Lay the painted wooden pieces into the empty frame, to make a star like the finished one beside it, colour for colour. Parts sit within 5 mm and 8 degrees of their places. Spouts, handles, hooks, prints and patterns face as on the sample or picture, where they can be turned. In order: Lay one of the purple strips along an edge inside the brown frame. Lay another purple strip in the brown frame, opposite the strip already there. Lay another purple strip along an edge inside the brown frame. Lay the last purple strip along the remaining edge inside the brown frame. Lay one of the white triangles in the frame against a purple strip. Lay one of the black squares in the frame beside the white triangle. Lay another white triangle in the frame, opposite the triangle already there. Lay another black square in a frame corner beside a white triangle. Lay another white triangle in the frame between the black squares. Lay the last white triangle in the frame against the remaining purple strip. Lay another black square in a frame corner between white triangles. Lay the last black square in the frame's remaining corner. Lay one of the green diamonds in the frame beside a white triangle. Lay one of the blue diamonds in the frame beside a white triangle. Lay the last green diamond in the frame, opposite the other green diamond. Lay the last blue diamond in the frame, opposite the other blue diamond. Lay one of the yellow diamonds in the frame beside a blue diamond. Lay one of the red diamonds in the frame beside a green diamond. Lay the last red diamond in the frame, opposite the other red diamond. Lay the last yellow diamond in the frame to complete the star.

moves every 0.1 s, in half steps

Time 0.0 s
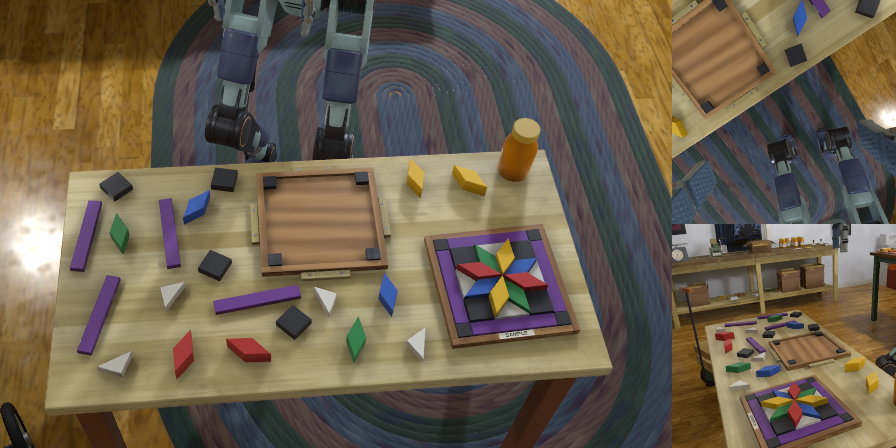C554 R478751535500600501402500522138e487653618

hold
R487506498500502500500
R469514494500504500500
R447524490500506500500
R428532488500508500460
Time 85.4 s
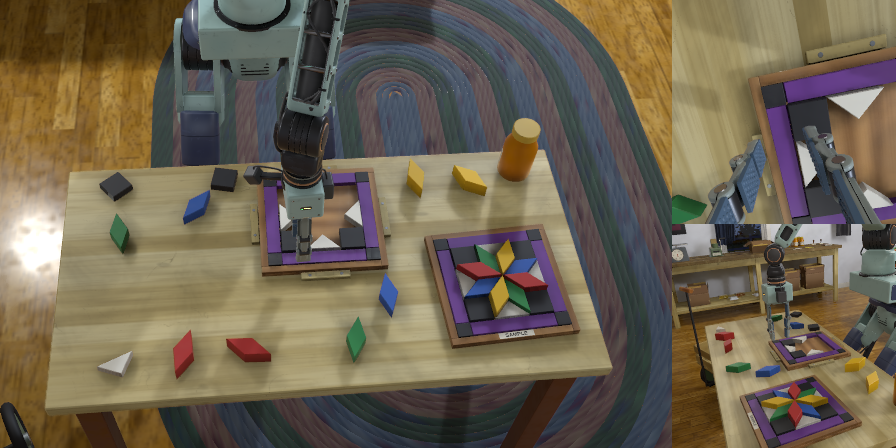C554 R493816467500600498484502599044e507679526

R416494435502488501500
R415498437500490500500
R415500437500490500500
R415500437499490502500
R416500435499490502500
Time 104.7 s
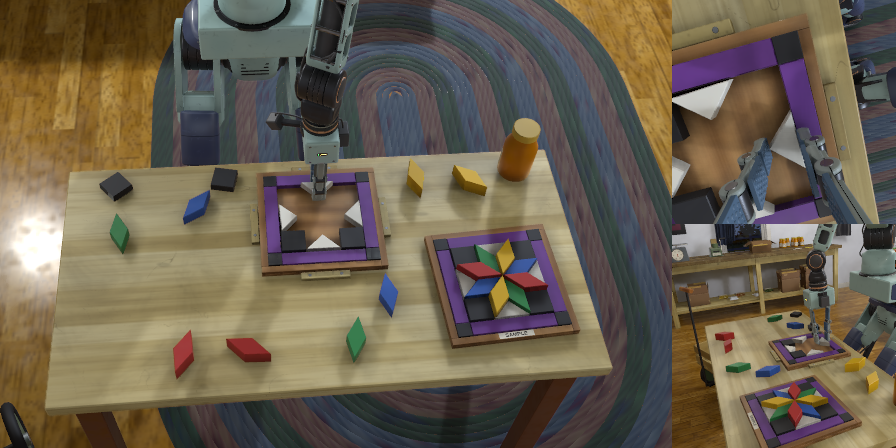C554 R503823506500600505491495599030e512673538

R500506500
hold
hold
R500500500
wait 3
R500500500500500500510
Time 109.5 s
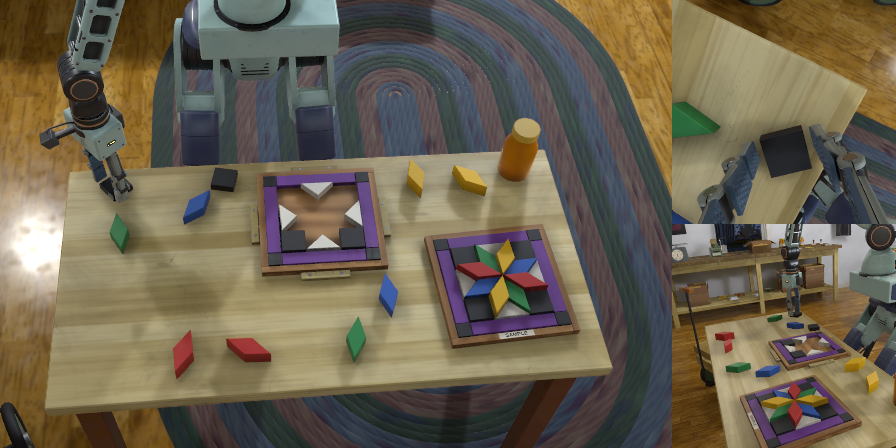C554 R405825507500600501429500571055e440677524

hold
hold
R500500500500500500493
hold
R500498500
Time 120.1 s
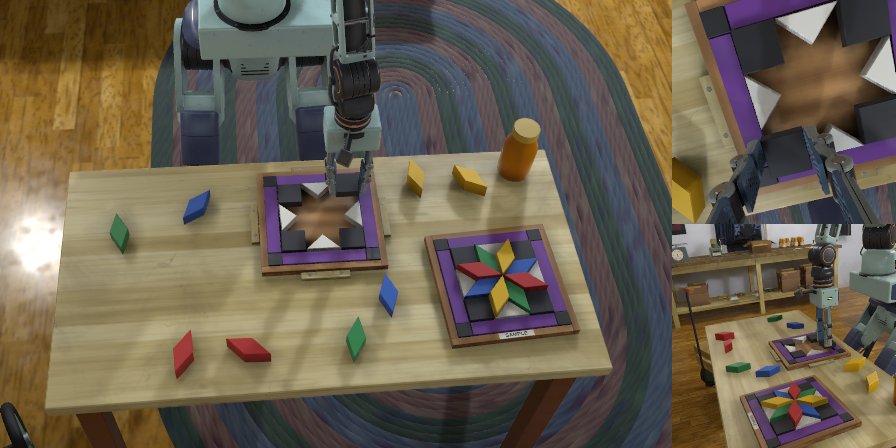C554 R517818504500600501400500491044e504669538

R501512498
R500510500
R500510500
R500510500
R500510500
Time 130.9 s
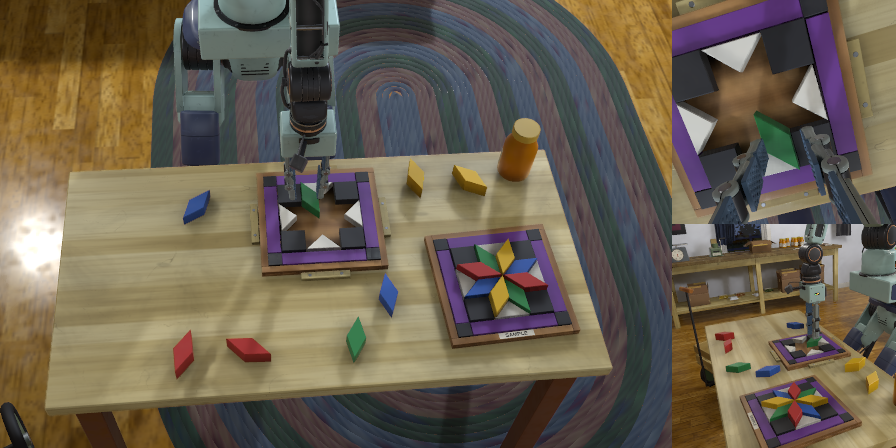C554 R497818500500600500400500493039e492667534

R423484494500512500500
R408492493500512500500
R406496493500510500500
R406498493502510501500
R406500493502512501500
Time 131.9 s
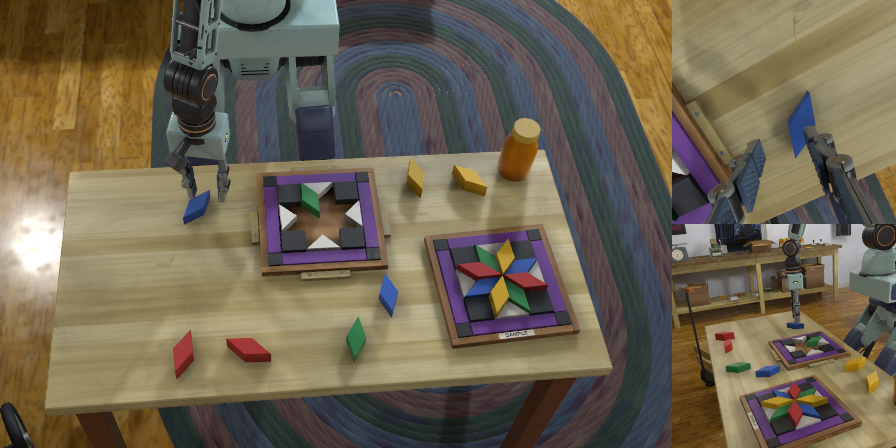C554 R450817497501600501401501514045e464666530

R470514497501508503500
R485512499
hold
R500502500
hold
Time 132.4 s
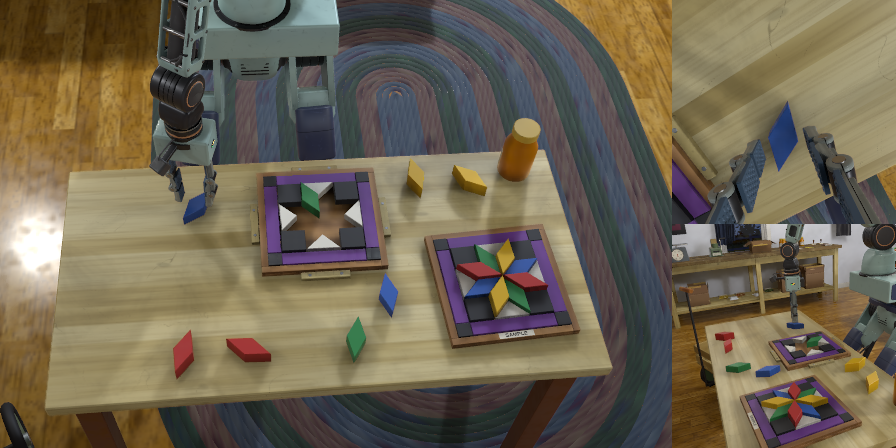C554 R446819496500600501402500518045e462668527

hold
R500510500
R502520501
R500522500500502500500
R500518500
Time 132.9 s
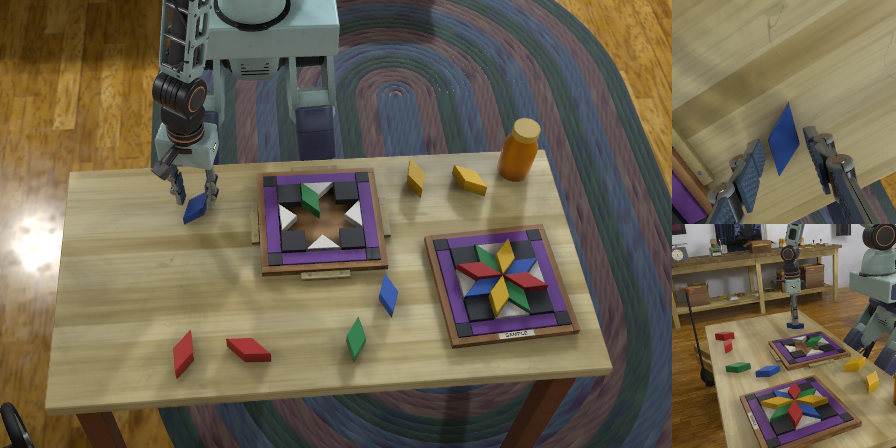C554 R446822497500600501402500518045e461670525

R501510498
R500504500
R500502500
hold
hold
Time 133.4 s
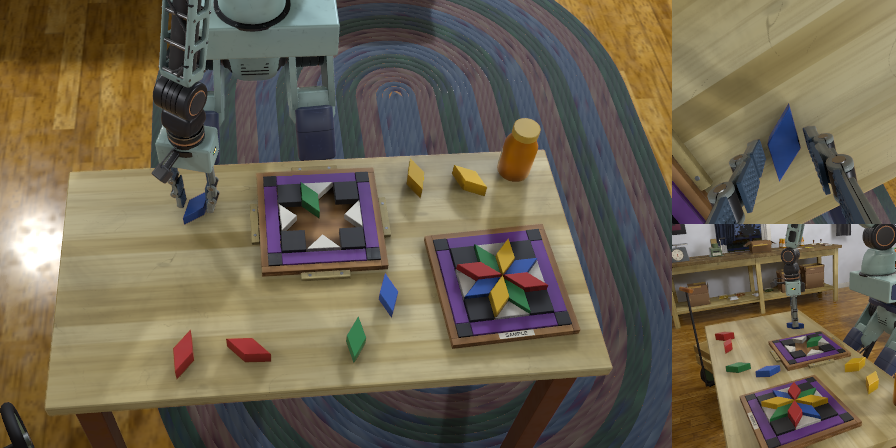C554 R446824497500600501402500518045e461672523

R500498500500500500482
hold
R500500500
hold
hold
hold
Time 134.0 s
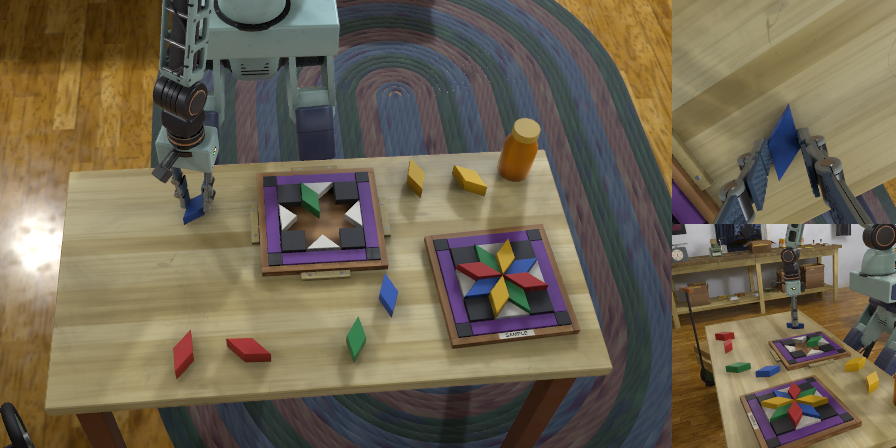C554 R446824497500600501402500518031e461671524

R500498500500500500494
R500490500
R502478501
R510464498500508500500
R525454494500516500500
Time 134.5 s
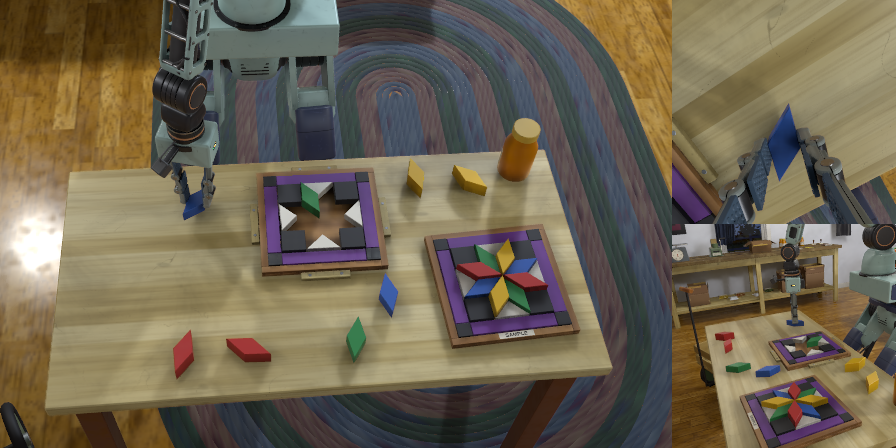C554 R447819496500600501402500521031e463668527

R551456491500520500500
R573464486500520500500
R588476483500520500500
R592486480500520500500
R594496481500520500500
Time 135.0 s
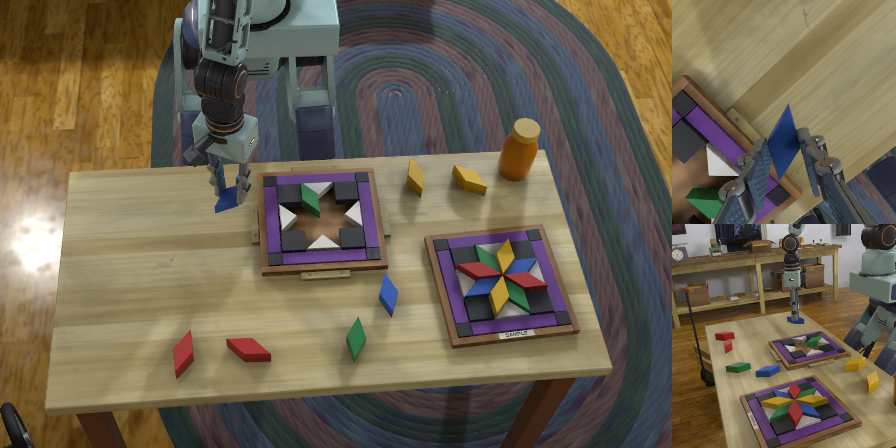C554 R466811492499600500408499539031e478664534

R593500482501520498500
R593502482501520498500
R591506482499520497500
R578510484498520499500
R559512488500520500500
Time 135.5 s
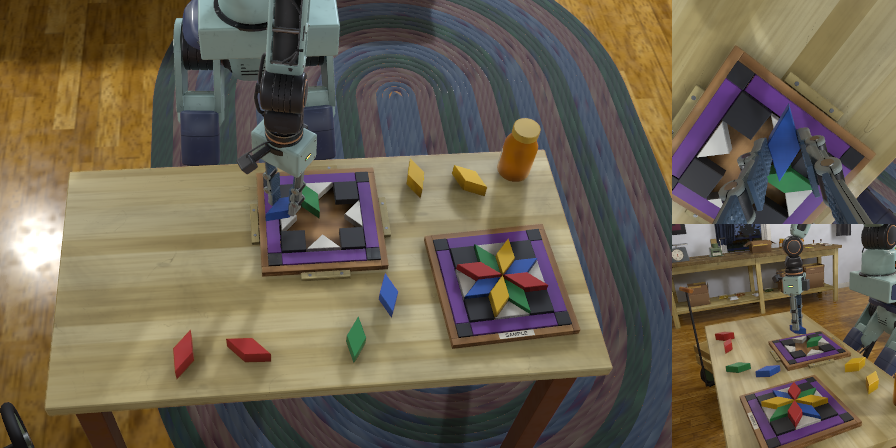C554 R490812488499600501417499555031e493667534

R539514492500518500500
R520514494498514499500
R508510497
hold
hold
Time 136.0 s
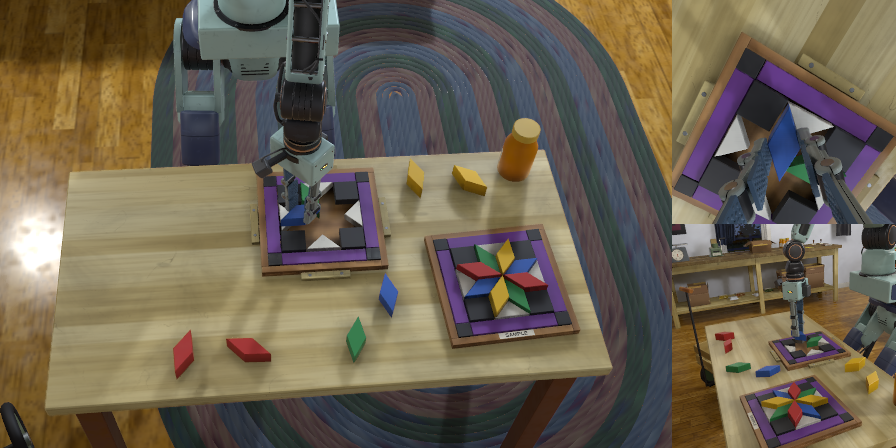C554 R495815486499600500423499563031e497670532

hold
R500502500
R500506500501500498500
R498510499
R498510499
R500510500
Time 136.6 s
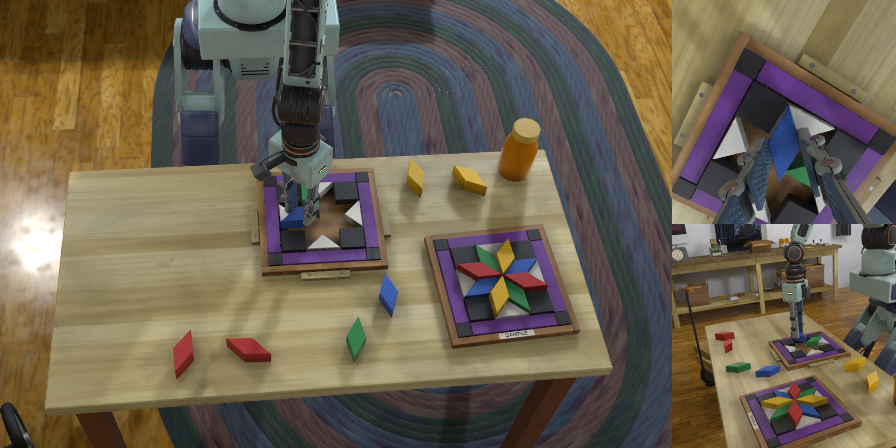C554 R495816486500600500423500563031e496670530

R500512500
R500512500
R500512500
R500510500
R500512500
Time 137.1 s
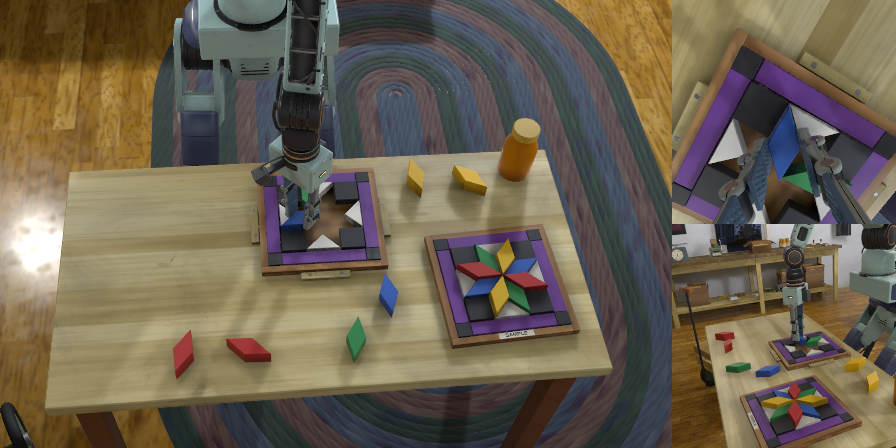C554 R495819486500600501423500563031e497672528

R500512500
R500512500
R500508500
hold
hold
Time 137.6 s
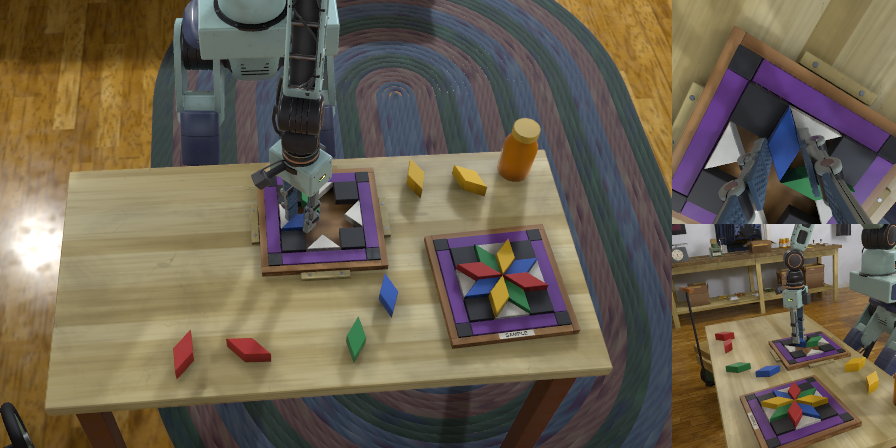C554 R495822486500600501423500563031e497674526

R500502500500500500510
R500502500500500500508
hold
R500500500
R500494500
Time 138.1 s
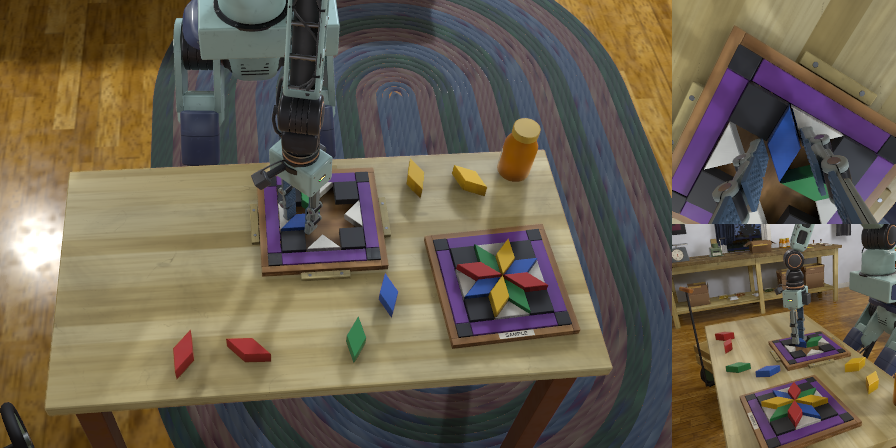C554 R495822486500600501423500563039e497674526

R501482498
R507472486
R516470461500496500500e518500509
R527478435500492500506e526516492
R537486414500492500500e525530476
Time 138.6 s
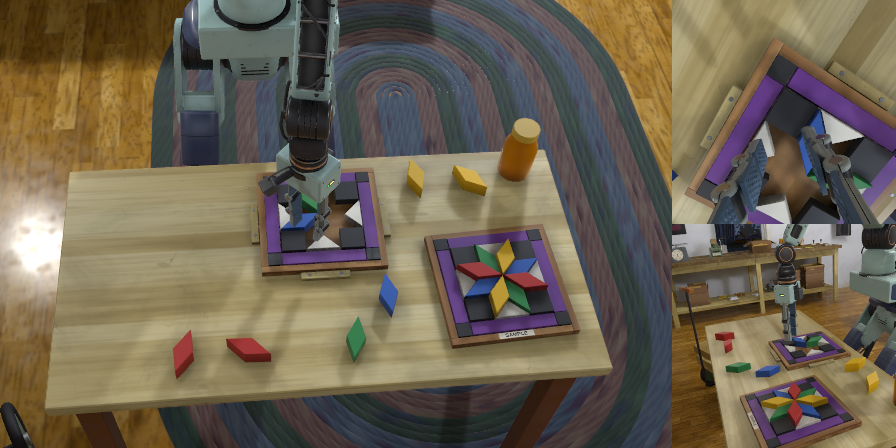C554 R499816476500600501420500561045e500674528

R542492403500492500500e522540464
R543496396499492502500e522548459
R543500396499492502500e519554456
R542500398498492499500e517560455
R545502397498492499500e514564453
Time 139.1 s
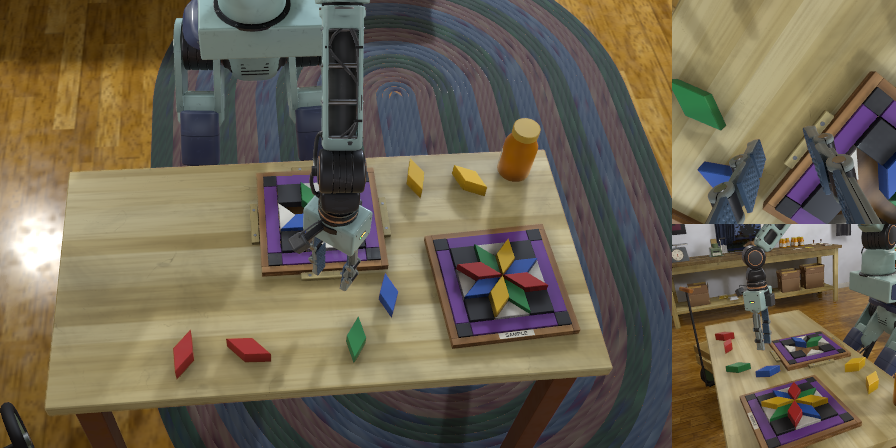C554 R510815451499600501417499555045e506687517

R545504397498492499500e510574452
R540508404498492499500
R534512421496492498500
R526514441496494498500
R515516465498496499500
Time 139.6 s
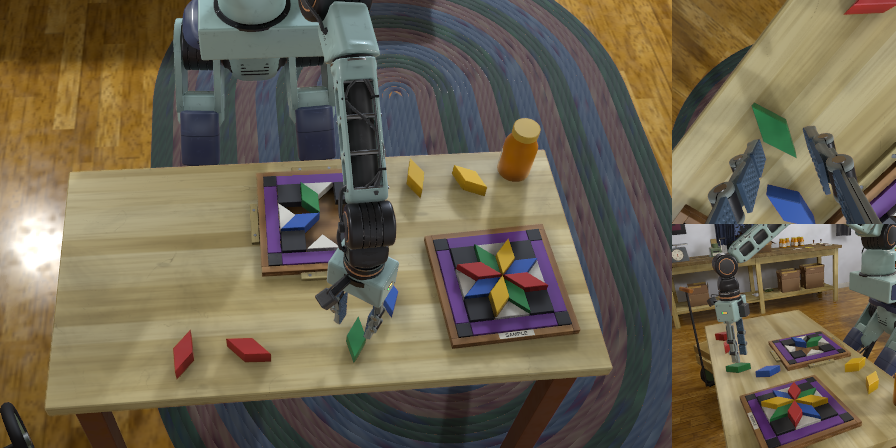C554 R520818428499600501413498549045e507707505

R507512481498496499500
R503506493
hold
hold
hold
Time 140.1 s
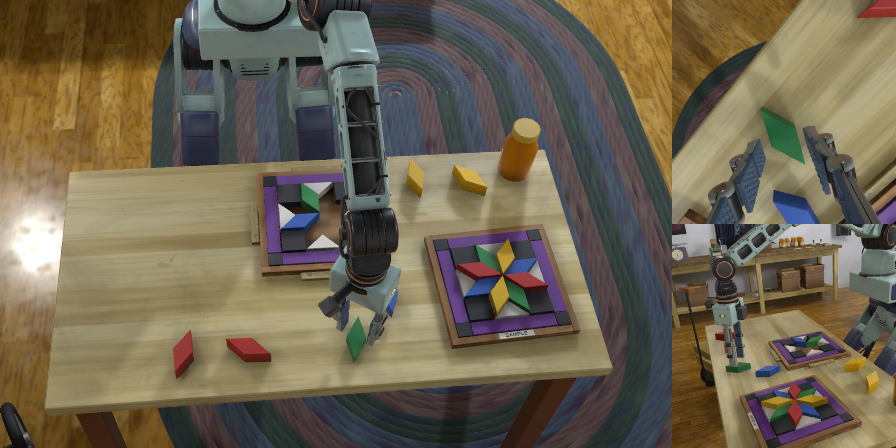C554 R520819427499600501412499548045e507710504

R500510500
R498520499
R499522497
R501516498
R500510500
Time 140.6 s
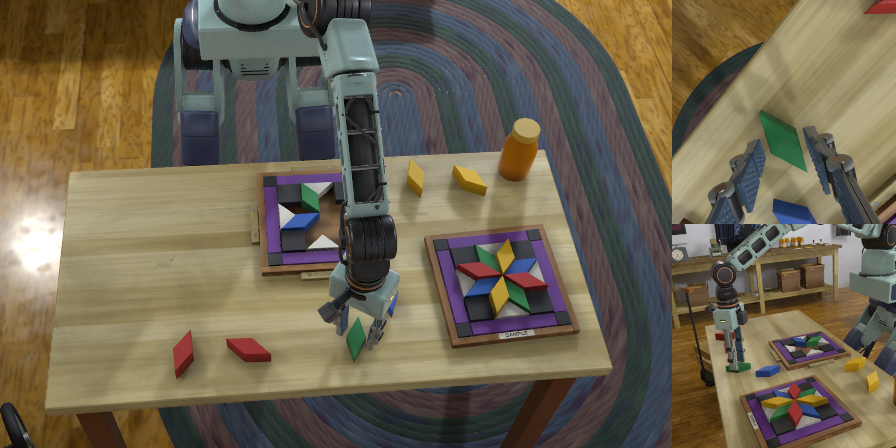C554 R520823426499600501412499548045e507713503

R500506500
hold
hold
R500498500500500500482
hold
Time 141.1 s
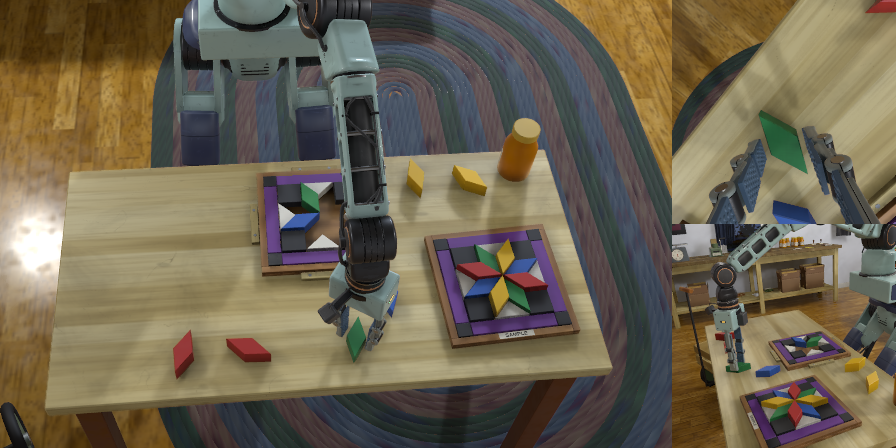C554 R520824426499600501412499548043e507713503

hold
hold
R500498500
R500488500
R499476502500498500494
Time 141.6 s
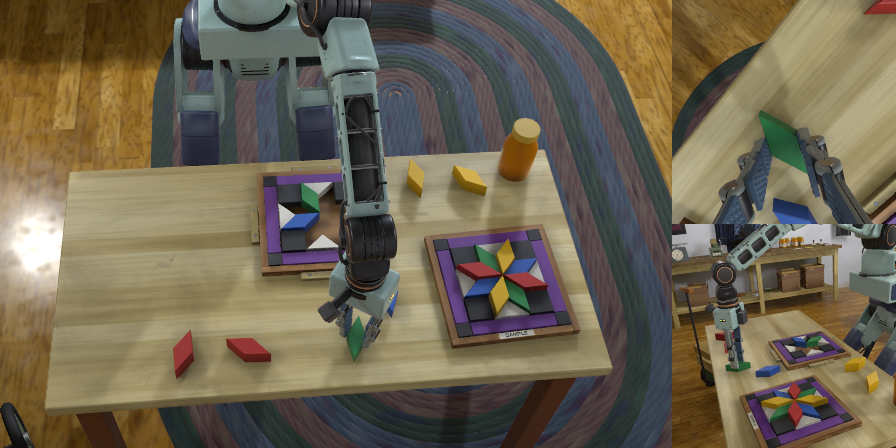C554 R520823426499600501412499548031e507712503

R498462514500490500500
R493452532500482500500
R489454559500478500500
R484464583500476500500
R483478596502476501500
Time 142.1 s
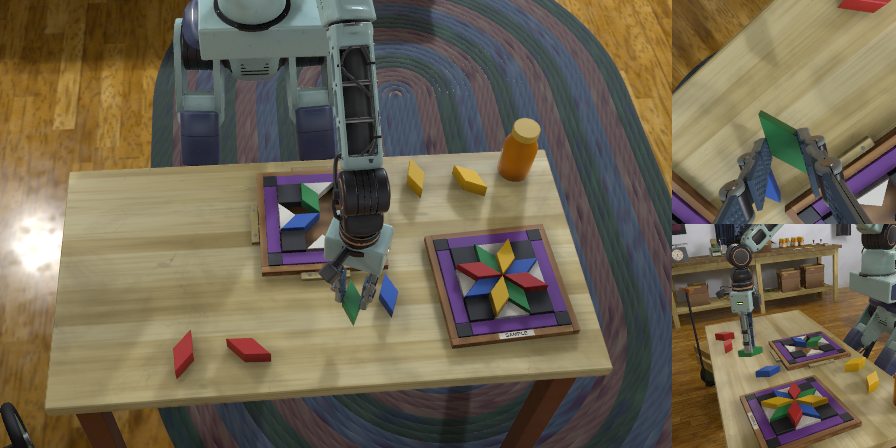C554 R518812441500600499405500531031e506694512

R479488599502476501500
R479496599502476501500
R481500600502476501500
R480504601504476502500
R479506599504478502500
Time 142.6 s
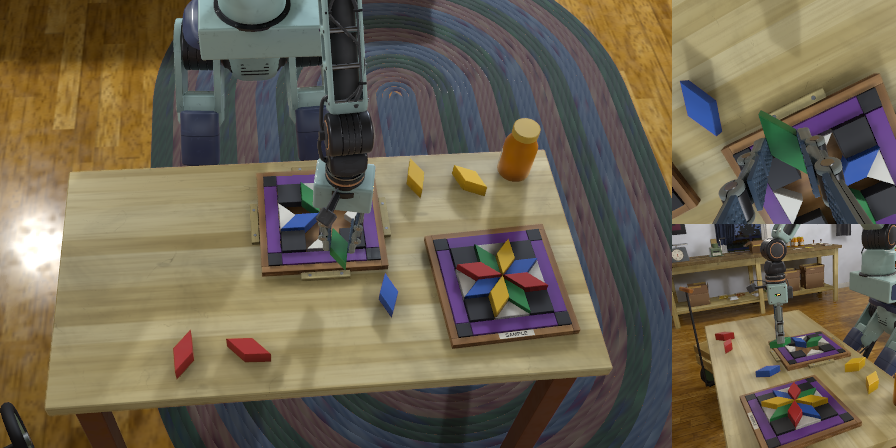C554 R512811468500600500400500509031e501677525

R483510585502478501500
R487512569502476501500
R492514545503480499500
R495514524503486499500
R498510508502492501500
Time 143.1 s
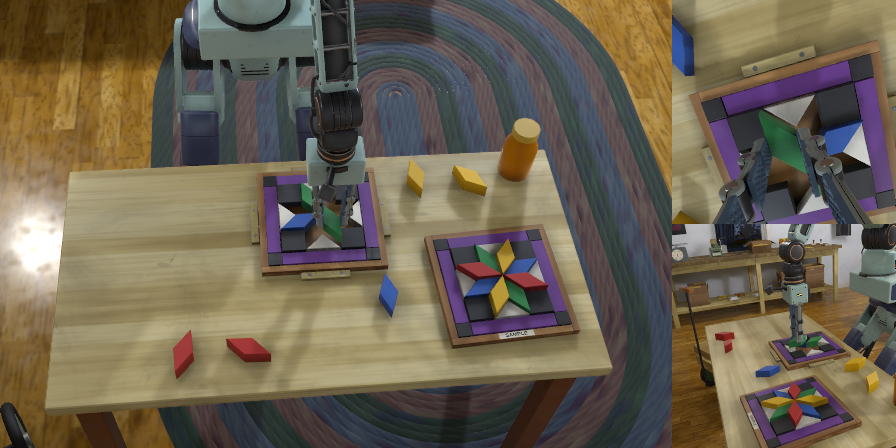C554 R509814482500600501400500491031e498672530

R499504502
R500500500
hold
hold
R500504500
R500508500
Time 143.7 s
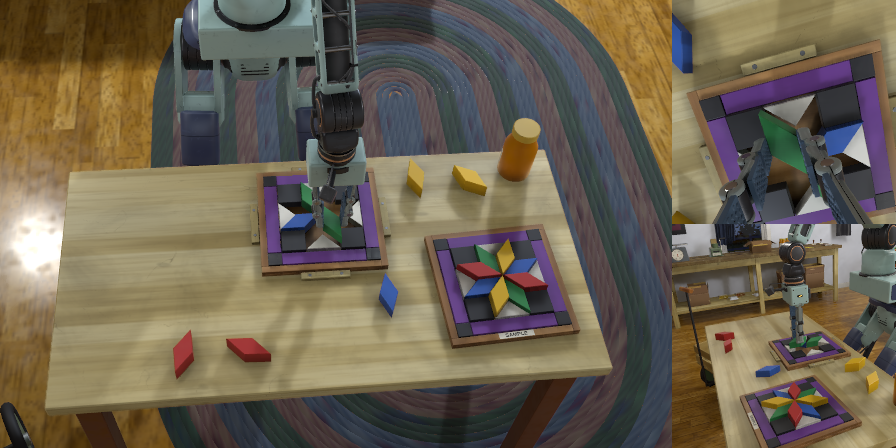C554 R509815482499600501400499491031e498672529

R500510500
R500510500
R500510500
R500510500
R500510500
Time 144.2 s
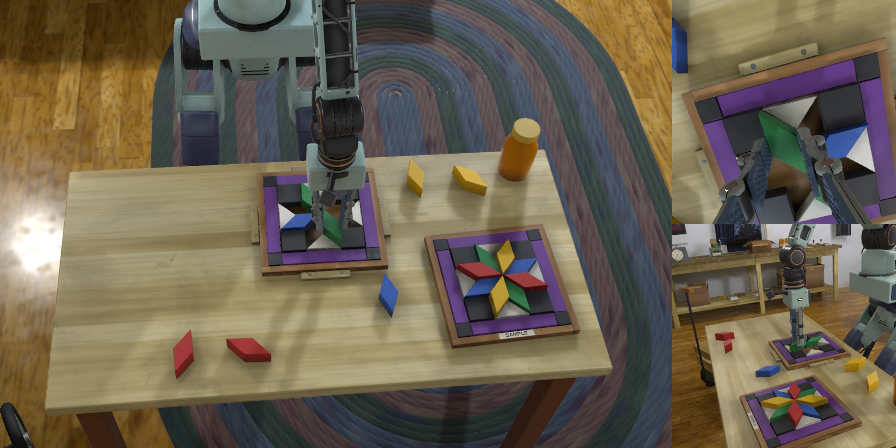C554 R510818482499600501400499491031e499674528

R500510500
R500510500
R500508500
R500508500
R500510500
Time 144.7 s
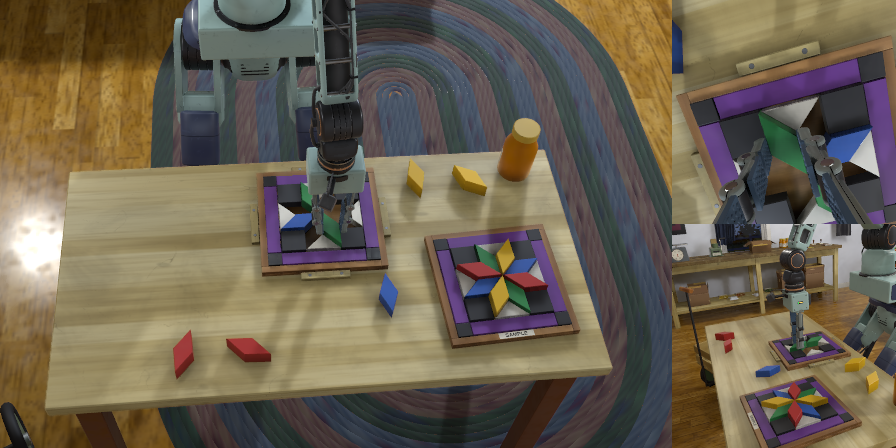C554 R510820482499600501400499491031e500675526

R500510500
R500508500
hold
R500502500
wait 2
R500502500501500498510
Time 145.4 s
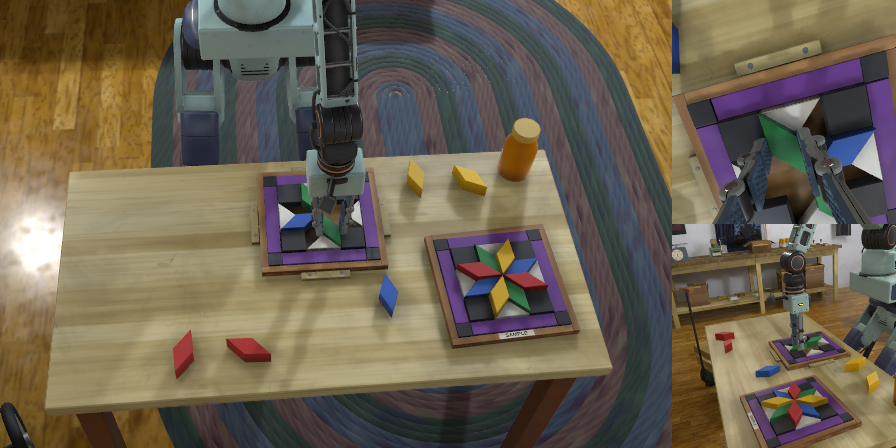C554 R509822482499600501400499491031e500676525

R500502500501500498508
hold
hold
R500494500
R500484500
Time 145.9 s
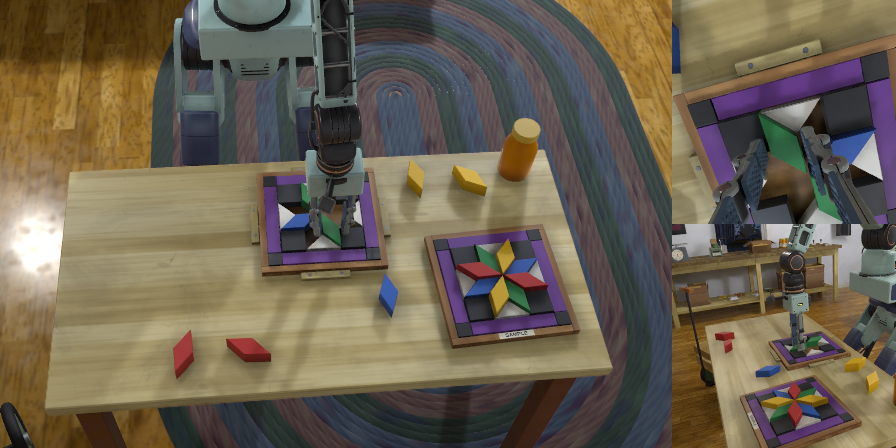C554 R509821482500600501400500491039e499676525

R506476492498496499500
R518472477500488500500
R533474458499480502506
R546482440499478502500e524520487
R554492433500480500500e527532475
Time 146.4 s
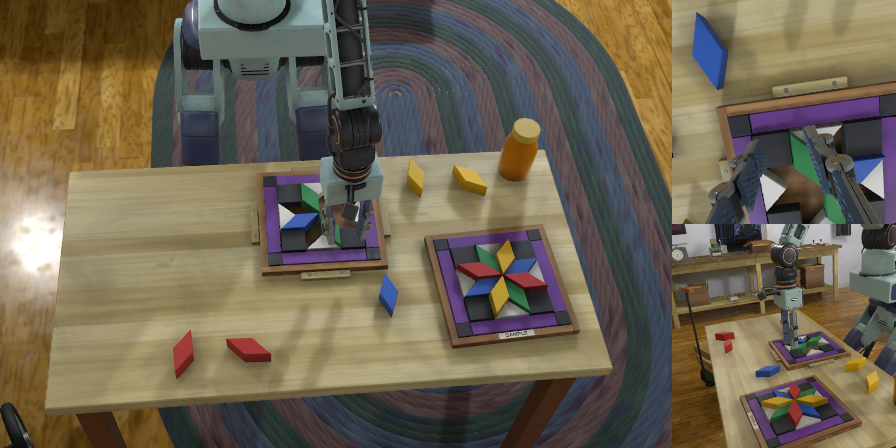C554 R517815472499600501403500477045e501676525

R556496429500480500500
R557500428500480500500
R556504429498480499500
R551508436498480499500
R541510447498480499500
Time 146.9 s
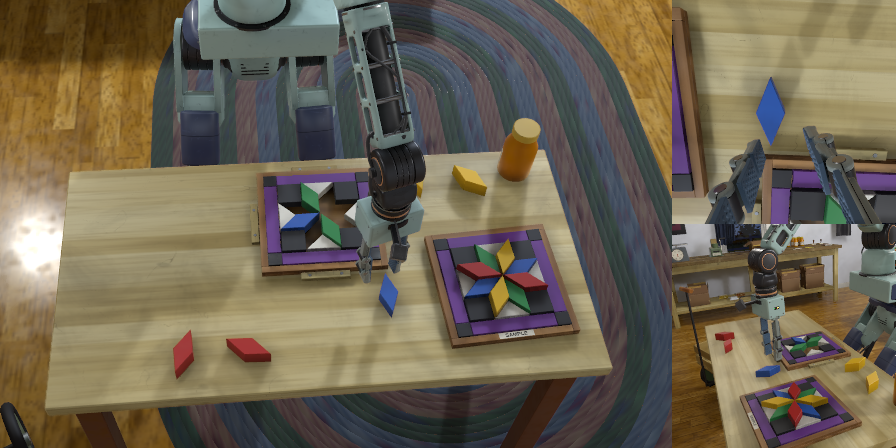C554 R532816453499600501409499459045e507689516

R531514459498480499500
R518516476498484499500
R509514491498490499500
R504506497
hold
